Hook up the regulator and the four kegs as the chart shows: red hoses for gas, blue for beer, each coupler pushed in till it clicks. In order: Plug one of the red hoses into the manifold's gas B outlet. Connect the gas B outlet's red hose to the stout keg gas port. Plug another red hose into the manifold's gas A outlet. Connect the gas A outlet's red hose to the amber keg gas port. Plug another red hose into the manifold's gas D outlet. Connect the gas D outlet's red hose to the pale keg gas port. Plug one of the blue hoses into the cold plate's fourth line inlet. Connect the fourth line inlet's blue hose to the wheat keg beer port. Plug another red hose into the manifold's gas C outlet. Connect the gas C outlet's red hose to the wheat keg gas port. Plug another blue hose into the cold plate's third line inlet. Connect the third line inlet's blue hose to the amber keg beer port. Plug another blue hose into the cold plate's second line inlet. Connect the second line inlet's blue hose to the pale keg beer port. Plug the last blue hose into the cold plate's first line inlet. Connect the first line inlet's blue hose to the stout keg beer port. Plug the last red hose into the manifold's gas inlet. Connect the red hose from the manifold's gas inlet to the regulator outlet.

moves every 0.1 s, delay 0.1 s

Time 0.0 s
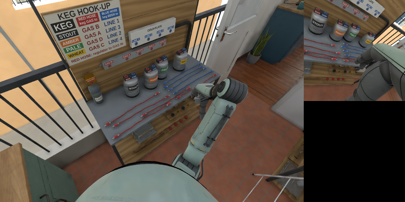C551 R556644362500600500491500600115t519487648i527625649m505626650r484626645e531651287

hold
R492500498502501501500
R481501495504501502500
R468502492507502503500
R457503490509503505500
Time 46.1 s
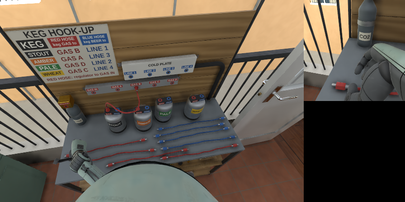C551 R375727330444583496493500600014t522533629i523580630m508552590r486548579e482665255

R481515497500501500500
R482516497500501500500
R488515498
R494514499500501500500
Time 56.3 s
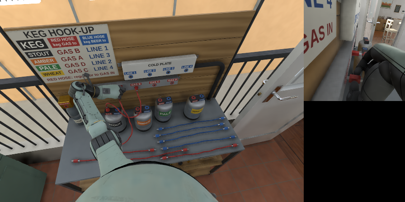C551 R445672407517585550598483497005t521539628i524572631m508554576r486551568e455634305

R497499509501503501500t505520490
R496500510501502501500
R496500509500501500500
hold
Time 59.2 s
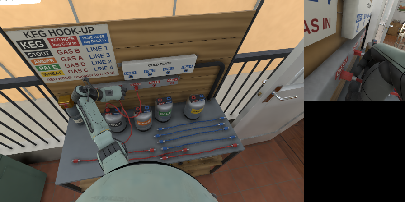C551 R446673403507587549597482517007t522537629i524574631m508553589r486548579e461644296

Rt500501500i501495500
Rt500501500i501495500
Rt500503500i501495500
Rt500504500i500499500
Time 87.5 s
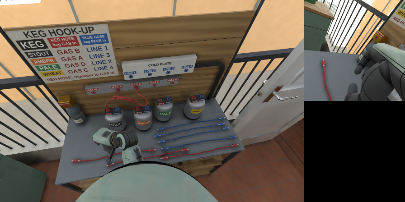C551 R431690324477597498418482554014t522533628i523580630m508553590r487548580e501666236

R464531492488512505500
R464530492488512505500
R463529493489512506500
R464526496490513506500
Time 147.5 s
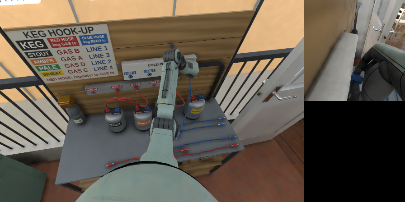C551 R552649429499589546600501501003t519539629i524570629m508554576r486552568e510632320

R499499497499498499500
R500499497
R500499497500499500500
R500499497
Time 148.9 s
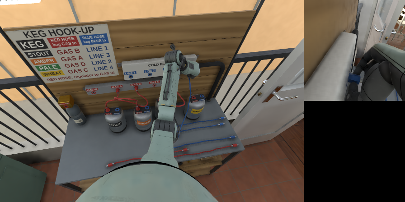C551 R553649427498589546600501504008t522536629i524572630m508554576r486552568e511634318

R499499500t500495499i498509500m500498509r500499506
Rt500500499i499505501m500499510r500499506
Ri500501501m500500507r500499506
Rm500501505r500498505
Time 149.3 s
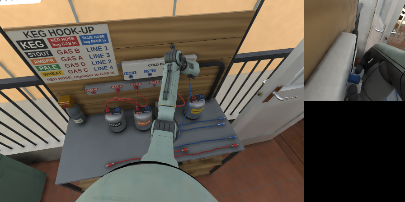C551 R553649427498589546600501504016t522531629i523580630m508552585r486550574e511634318

Rr500498504
Rm500500502
R500496499m499500502r500500501
R500485496r500500501
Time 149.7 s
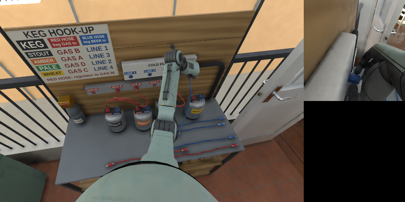C551 R553648427498589546600501504014t522533628i523580630m508552589r486548579e511634318

R500475490
R501470481
R503472471499499500500
R506479462499496500500m501500499
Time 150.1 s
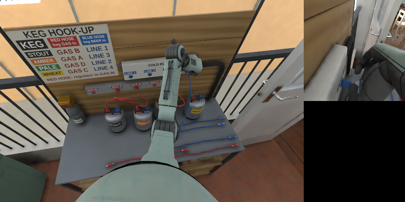C551 R553637421498589546600500505014t522533628i523580630m507552590r486548580e511634318

R508491456500491501500
R510503453500486501500
R510511453500482501500
R510515453500481501500
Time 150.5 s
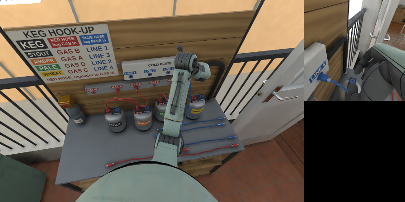C551 R556635401490589545598501521014t522533628i523580630m508552589r486548580e515643307

R510515454500481500500
R509515456499481500500
R508516459499481501500
R508517462500481502500
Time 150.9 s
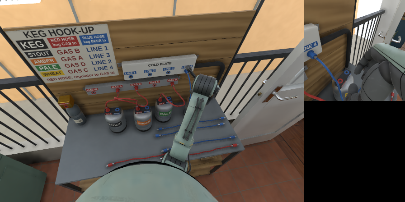C551 R560641382478589540588500548014t522533628i523580630m508552589r486548580e520653289

R508518465500481501500
R508518468500481501500
R507518470500482501500
R506518471500482501500
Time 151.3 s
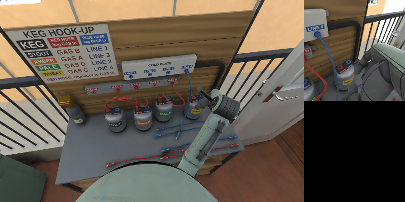C551 R563649366466588532570501571014t522533628i523580630m508552589r486548580e523658276

R505519474500481501500
R505520477500481501500
R505521480500482501500
R504522483500482501500
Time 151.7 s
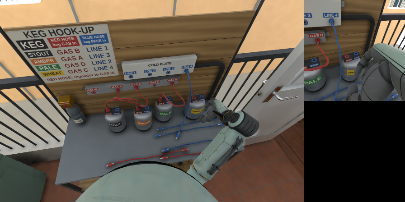C551 R564657354457588522547501588014t522533628i523580630m508552589r486548580e526660268

R503522487500482501500
R503523490500482501500
R502524492500481500500
R502525494500481500500
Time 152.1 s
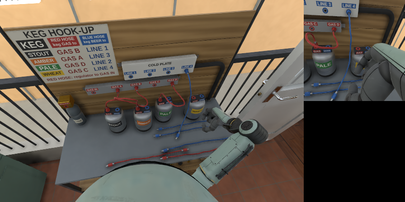C551 R566668348452587509520501598014t522533628i523580630m508552589r486548580e529659267

R502527497500482500500
R501530499500482500500
R500533502500482500500
R499537506500482500500
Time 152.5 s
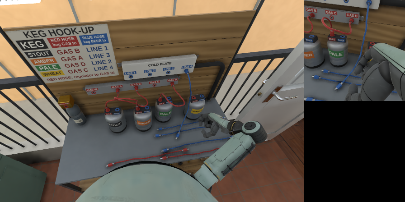C551 R566681346451587495491500600014t522533628i523580630m508552589r486548580e534657270

R499539508500483500500
R498538510500485500500
R498534510500487500500
R499527508501490499500
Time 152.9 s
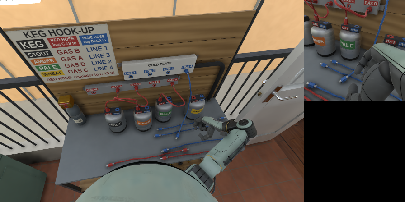C551 R565698350452586482466500594014t522533628i523580630m508552589r486548580e540652277

R499519506501493499500
R499510503
hold
R500500500500500499500
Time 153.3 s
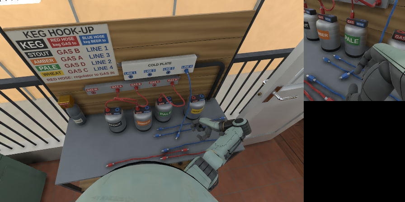C551 R565705352454586479458500591014t522533628i523580630m508552589r486548580e544647282

hold
R499500501501499499500
R495504504502495498500
R489508508504491496500
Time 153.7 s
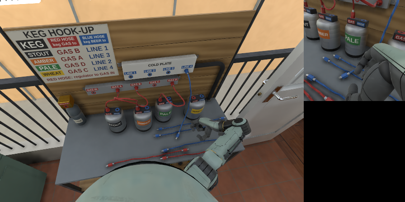C551 R565705352456587479456499590014t522533628i523580630m508552589r486548580e543647283

R486511511505488494500
R484513511506487494500
R484512512507486494500
R484512512506486493500
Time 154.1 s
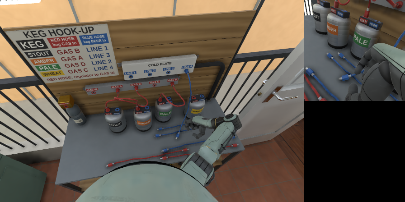C551 R559711357467592479440497580014t522533628i523580630m508552589r486548580e541647286

R485512512506486493500
R484513512507486494500
R484513511507486494500
R484513511506486493500
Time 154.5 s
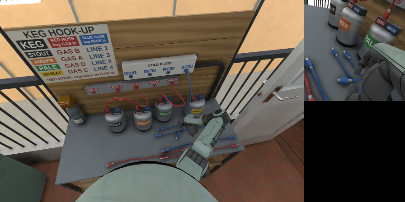C551 R552717362481597482423497564014t522533628i523580630m508552589r486548580e537646291

R485515510506486493500
R485517508506487494500
R488521502504492496500
R491525496502496498500
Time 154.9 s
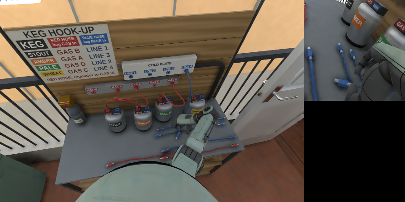C551 R546724366494599488412500547014t522533628i523580630m508552589r486548580e533646294

R495524495
R498520496
R500516498
R500513500
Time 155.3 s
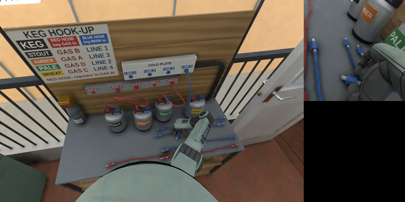C551 R544734364495599489411500545014t522533628i523580630m508552589r486548580e533646295

R500507500
R500502500
hold
hold
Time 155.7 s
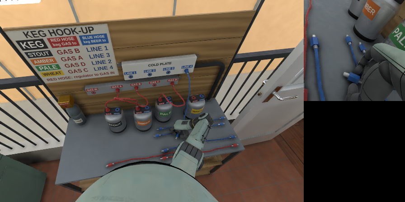C551 R544737364495599489411500545014t522533628i523580630m508552589r486548580e534644297

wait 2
Rt501503500i500497500
R500501500t500505500i500495500
R500502500
R500502500t500503500i501495500
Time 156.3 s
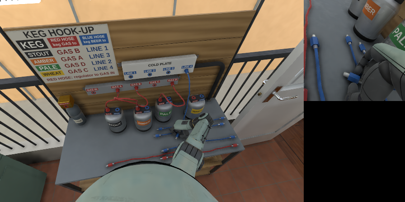C551 R544737364495599489411500545011t522535628i523577631m508552589r486548580e534644297

Ri500495500
R499501500t500499500i500498499
Rt501504498i501494497m500500497r500500497
R500501499t501510496i502490495m500500496r500500496
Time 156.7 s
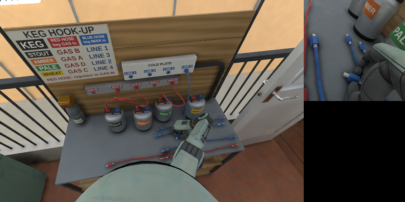C551 R544738365495599489411500545007t522536629i524573631m508552589r486548580e534644297

R500500499t501512495i502488495
R500497500m500500496r500500496
R501486500501500500500t502512495i502489495m500500496
R501475499m500500496r500500497
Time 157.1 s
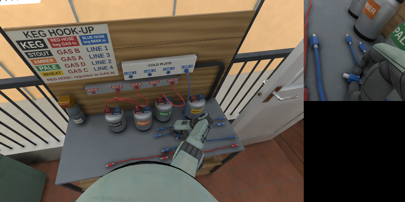C551 R544737364495599489411500545005t521537628i524571629m508552585r486548575e534644297

R504471496503500499500m500500496r500501497
R508471494506500498500
R510471492508500498500m500500496r500501497
R513469491509501497500
